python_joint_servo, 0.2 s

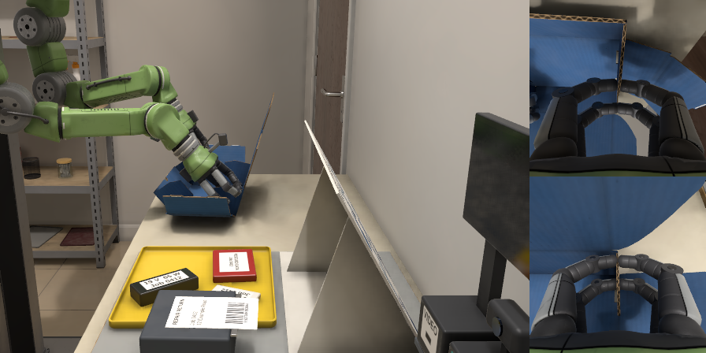R joints -17 -33 50 72 -2 -56 131, 535 -118 47, 69 -2 -72, -4 -100 0, 0, tips 19 -7 130, 18 7 130, -18 7 130, -18 -7 130. L joints -18 -34 33 105 17 -88 -49, 439 118 75, 51 -2 -86, 5 100 1, 0, tips 18 7 130, 18 -7 130, -18 -5 128, -18 5 129. Torso joints 777. Base. Camera 574 -1304 456, 2 96 -29, 100 -2 1
right.servo_j([-0.295, -0.578, 0.865, 1.264, -0.042, -0.984, 2.284])
right.gripper.move(0.000)
right.move_thumb(0.019, -0.007, 0.130)
right.move_index(0.018, 0.007, 0.130)
right.move_middle(-0.018, 0.007, 0.130)
right.move_ring(-0.018, -0.007, 0.130)
left.servo_j([-0.312, -0.597, 0.573, 1.829, 0.303, -1.531, -0.855])
left.gripper.move(0.000)
left.move_thumb(0.018, 0.007, 0.130)
left.move_index(0.018, -0.007, 0.130)
left.move_middle(-0.018, -0.005, 0.128)
left.move_ring(-0.018, 0.005, 0.129)
torso.move(0.777)
base.move(0.000, 0.000, 0.000)

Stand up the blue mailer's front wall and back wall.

right.servo_j([-0.287, -0.542, 0.854, 1.234, -0.044, -0.971, 2.275])
right.move_thumb(0.018, 0.007, 0.120)
right.move_index(0.018, -0.016, 0.112)
right.move_middle(-0.018, -0.015, 0.113)
right.move_ring(-0.018, 0.015, 0.114)
left.servo_j([-0.294, -0.542, 0.571, 1.776, 0.307, -1.522, -0.862])
left.move_thumb(0.019, -0.009, 0.119)
left.move_index(0.018, 0.015, 0.113)
left.move_middle(-0.018, 0.016, 0.114)
left.move_ring(-0.018, -0.015, 0.113)
